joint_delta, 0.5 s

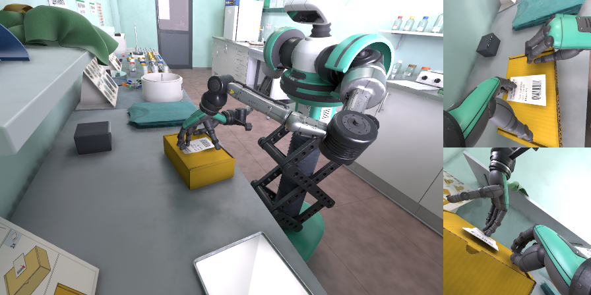R joints 12 26 -48 116 -65 -41 80, 505 -11 872, 82 16 -55, 54 12 83, 7, tips 15 37 124, 24 59 126, 6 59 125, -10 40 66, -22 39 60. L joints 66 44 -59 104 65 -78 8, 510 119 882, -14 15 -98, -72 66 21, 96, tips 15 12 123, 21 -106 124, 4 -109 125, -13 -107 122, -28 -104 102. Torso joints 225. Base. Camera 672 732 1244, -31 -81 -50, -95 32 7

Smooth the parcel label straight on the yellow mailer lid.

R500497503483494509517506t500495502i501500500m500500500r500500500l500500500 L503485490473505486492500t500500500i500499500m500492499r500501500l500500500 B500500500
